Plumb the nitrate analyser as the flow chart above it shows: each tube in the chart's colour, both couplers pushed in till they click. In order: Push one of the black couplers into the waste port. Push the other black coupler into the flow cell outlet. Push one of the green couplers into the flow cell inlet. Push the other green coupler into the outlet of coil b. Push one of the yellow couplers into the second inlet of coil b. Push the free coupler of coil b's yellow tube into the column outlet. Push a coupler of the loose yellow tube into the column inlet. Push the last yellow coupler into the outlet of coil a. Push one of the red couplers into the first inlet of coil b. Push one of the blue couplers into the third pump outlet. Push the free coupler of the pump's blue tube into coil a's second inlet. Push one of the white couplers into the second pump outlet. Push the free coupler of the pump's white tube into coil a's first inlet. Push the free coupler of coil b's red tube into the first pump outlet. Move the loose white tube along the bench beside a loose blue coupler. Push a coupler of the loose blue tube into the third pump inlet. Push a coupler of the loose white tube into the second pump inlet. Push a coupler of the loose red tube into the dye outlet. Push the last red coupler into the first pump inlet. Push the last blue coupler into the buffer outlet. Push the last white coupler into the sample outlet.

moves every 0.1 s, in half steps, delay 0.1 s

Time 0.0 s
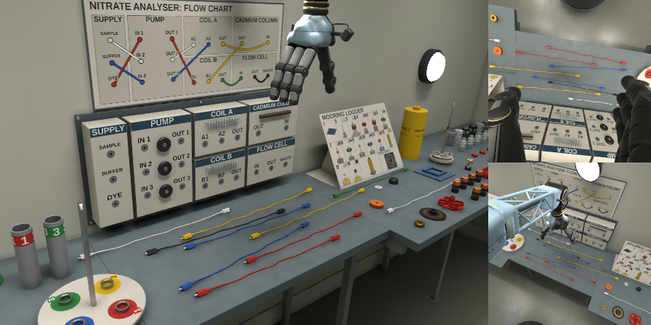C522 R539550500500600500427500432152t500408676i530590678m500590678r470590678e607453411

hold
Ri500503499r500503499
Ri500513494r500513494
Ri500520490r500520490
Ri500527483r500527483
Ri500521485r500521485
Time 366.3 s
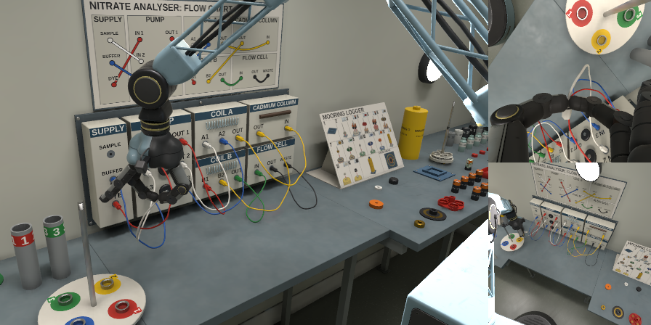C522 R448607461495599513400494504000t500486658i530615665m500508660r470619662e546475430

R437464560513420499500e502530547
R434470566514422498500e496538548
R431476574515426500500
R430482581514436498500
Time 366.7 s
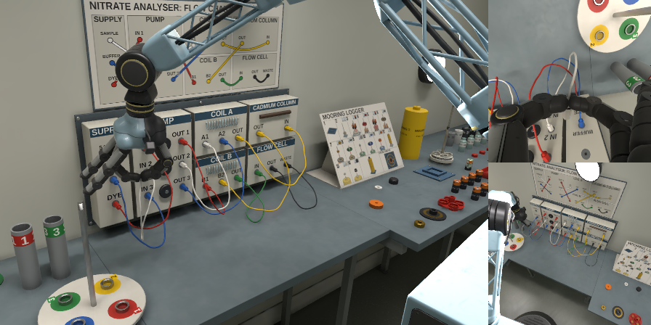C522 R434600474488598517414498450000t500486658i530615665m500508660r470619662e545483440

R434488581509460500500
R441496573504484500500
R457500555
R470502536
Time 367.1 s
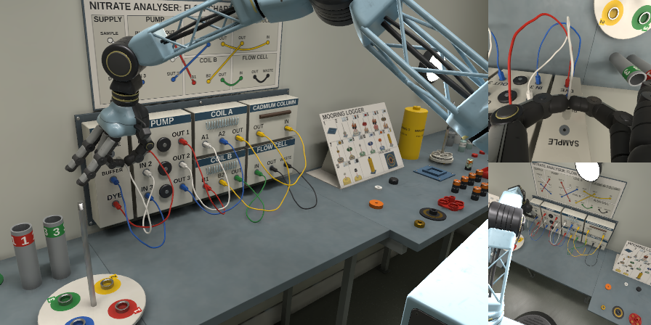C522 R422599489486597518424501435000t500486658i530615665m500508660r470619662e538495447

R486502517
R496500506i500505496
Rr500501499
Ri500504497
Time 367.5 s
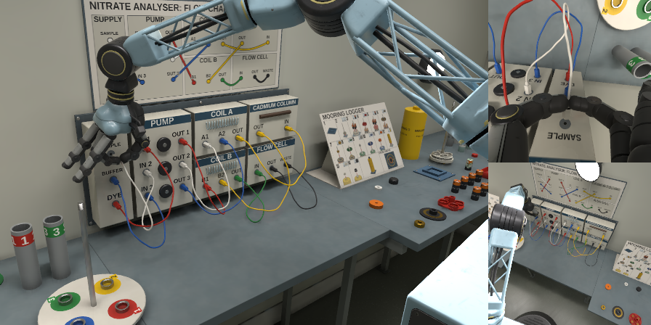C522 R420599491485597518424501435000t500486658i530617663m500508660r470618663e536497448

R500500500
R496498506501498502500i500501499
R492496510
R492498512
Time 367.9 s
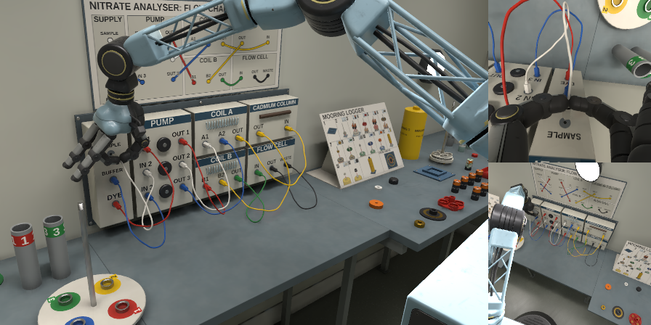C522 R419599493484597519425500434000t500486658i530619662m500508660r470617664e536498448

R492504510i500499501
R493506508501500502500
R493506508
R494504507i500500499
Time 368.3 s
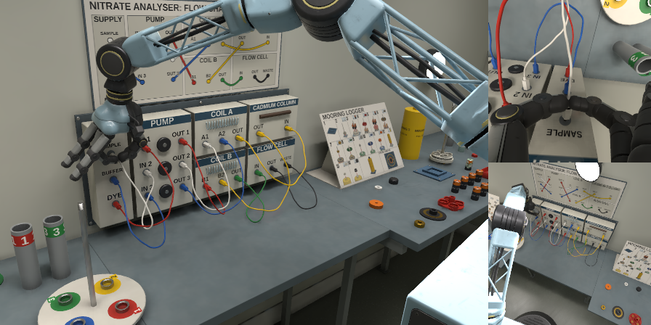C522 R418600494484597519425500434000t500486658i530618663m500508660r470617664e535500449

R494504507
R494502507
R496498506
R496494506504500505500
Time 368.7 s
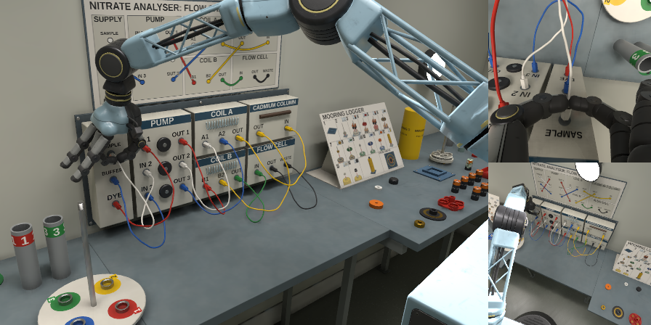C522 R417600495484597519425500434000t500486658i530614666m500508660r470617664e534501449

R497490508510500508500i500506495
R494488511
R491492515504500505500
R490496516t500504498i500506495m500494497r500504497
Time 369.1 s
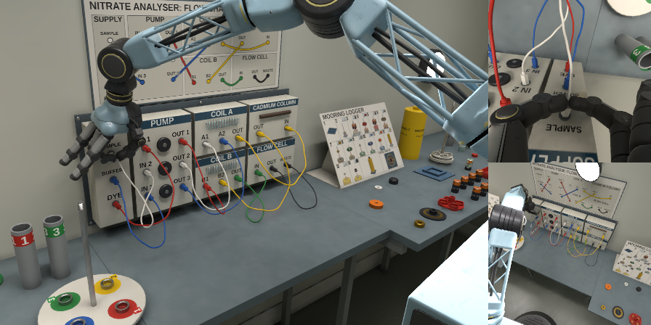C522 R416599496480595523424500434000t500486658i530615665m500508660r470617664e535499447

R489496518i500505496m500493497
R486494522t500505497m500492496r500503498
R485496525t500506497
R483494530i500502498m500491496r500499501
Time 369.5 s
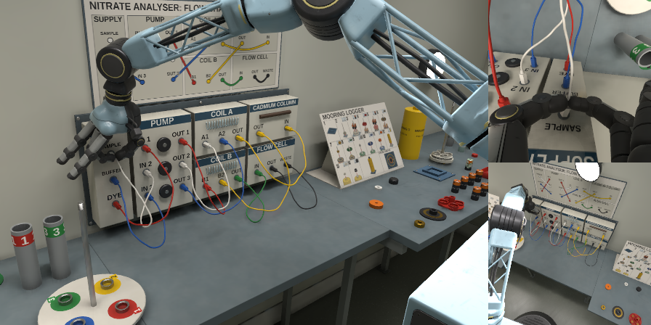C522 R415599496480595523424500435000t500485658i530617663m500508660r470619662e535500448

R483494525
R480492524t500508496m500490495
R481492522
R491494513t500509495i500503497m500489493r500499500
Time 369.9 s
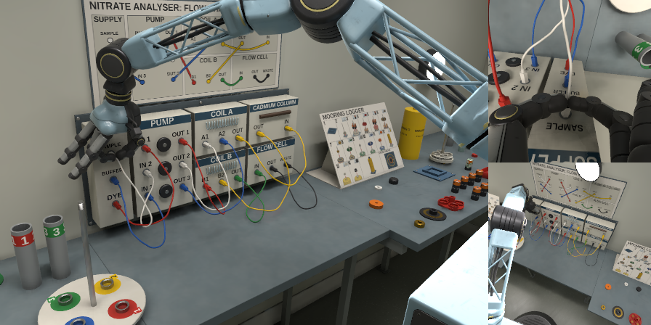C522 R415599497480595523424500435000t500485659i530615665m500507660r470619662e534501448

R499496503
R500496500t500510494i500503497m500487492r500499501
Rr500495504
hold
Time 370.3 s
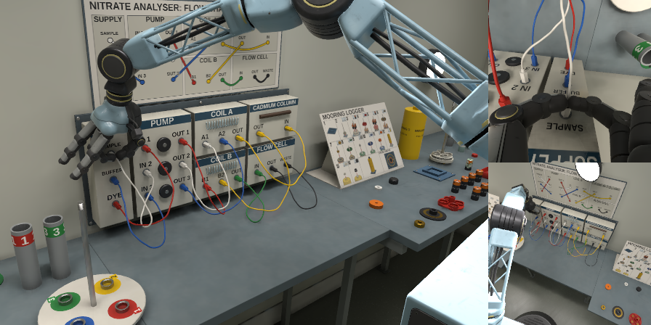C522 R415599497479595523424500435000t500485659i530612667m500507660r470617664e535499448

Rt500511494i500505496m500485491r500498501
R500500500t500512493m500484490r500499500
Rr500498501
Rt500512493i500504497m500483489r500496502
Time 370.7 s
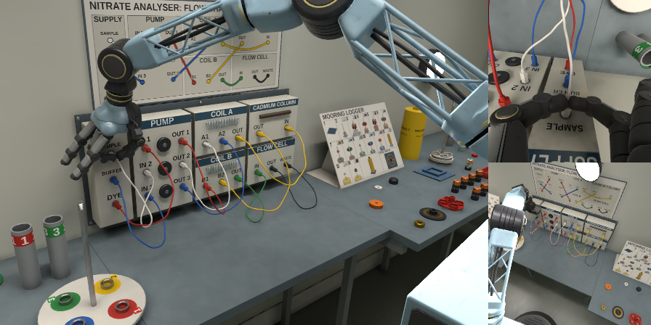C522 R415599497479595523424500435000t500486659i530613667m500507660r470611667e535499448

hold
Rt500513492i500504497m500482488r500498502
Rt500509494i500505496m500487491r500502499
Rt500499498i500505496m500501497r500509494
Rt500490501i500505496m500514500r500513490
Rt500489500i500505496m500516501r500512490
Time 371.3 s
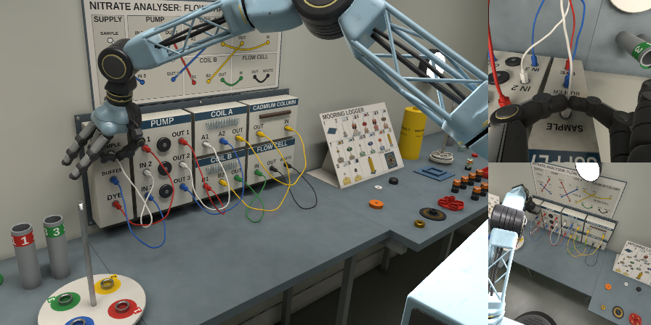C522 R415600497479595523424500434000t500485658i530616665m500508659r470615665e535499448

Rt500489500i500505496m500514502
Rt500495499i500505496
Ri500505495m500502500
R503500501
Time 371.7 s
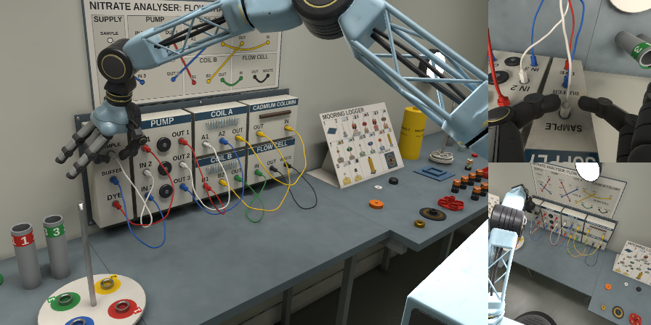C522 R415599496479595523425500434026t500474658i530621660m500524660r470624657e535499447

Ri500504496
R501498502
hold
hold
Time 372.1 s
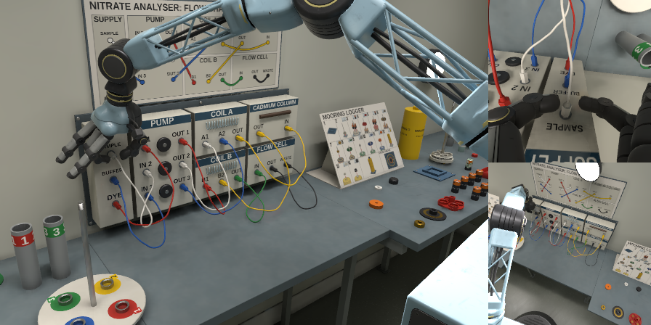C522 R415599497479595523424500434026t500474657i530621660m500524660r470624657e535499448

R503490497
R506476493i500505496
R516460482503500501500
R529450467503502503500i500503497
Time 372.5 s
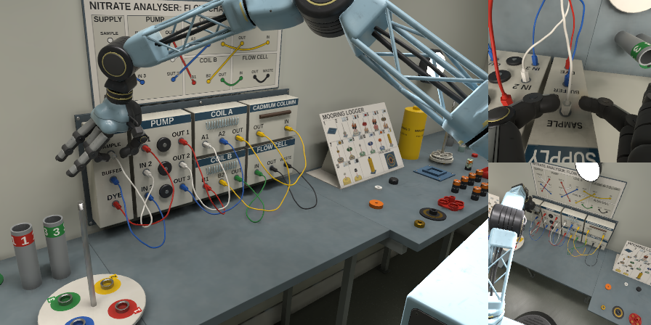C522 R416596496479595524424500434026t500474658i530623658m500524660r470624657e537495446

R551452452507504506500e555418470
R569460444510504507500e567406460
R581472442512504508500e570404446
R585474441513506509500
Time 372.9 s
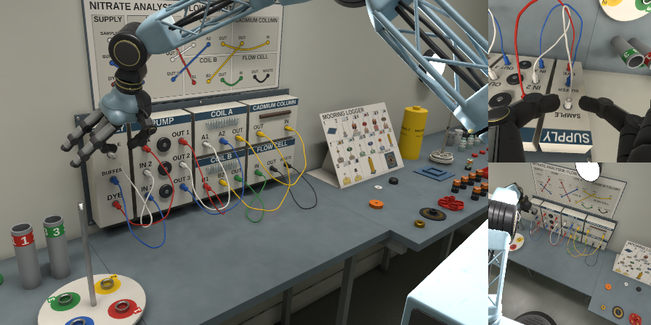C522 R427588486475592530423500436026t500474658i530625657m500524660r470624657e550477438

R589478439510506508500
R589478441510506508500
R582482444507504506500
R570484446505502502500
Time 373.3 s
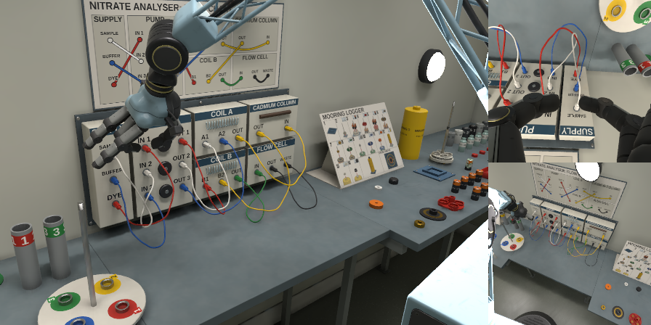C522 R445583475470587539421499439026t500474658i530625657m500524660r470624657e563460421

R551490459
R533496471
R517498483
hold
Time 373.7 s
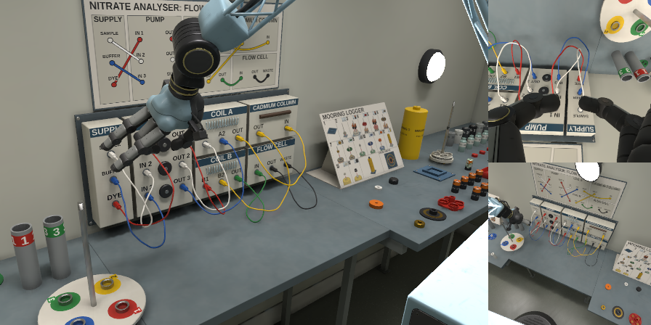C522 R455581467469586540420500440026t500474658i530625657m500524660r470624657e568455415

R501500497500500500500
hold
hold
hold
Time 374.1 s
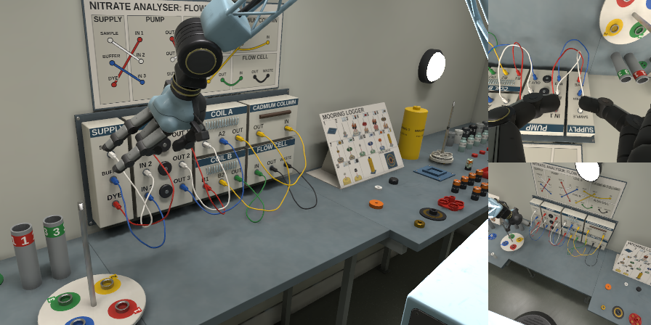C522 R455581466470586540420500440026t500474658i530625657m500524660r470624657e568455415

hold
hold
hold
hold
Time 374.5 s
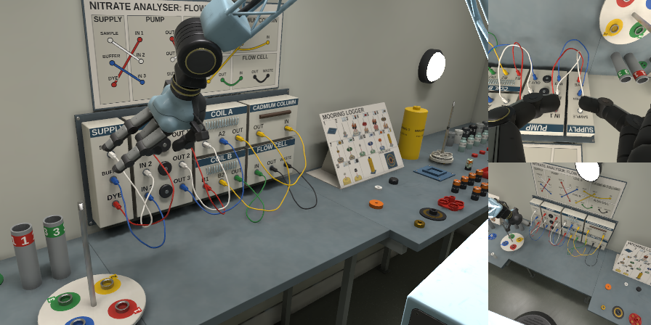C522 R455581466470586540420500440026t500474658i530625657m500524660r470624657e568455415

hold
hold
hold
hold
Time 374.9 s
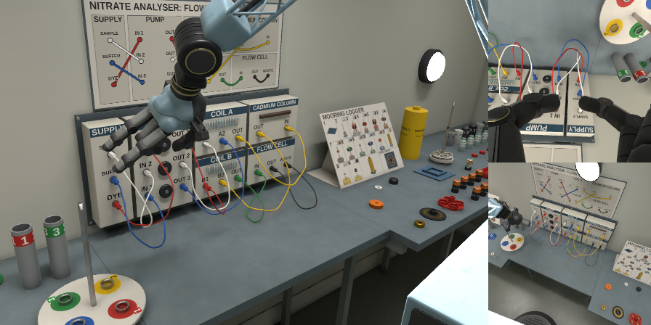C522 R455581466470586540420500440026t500474658i530625657m500524660r470624657e568455415

done
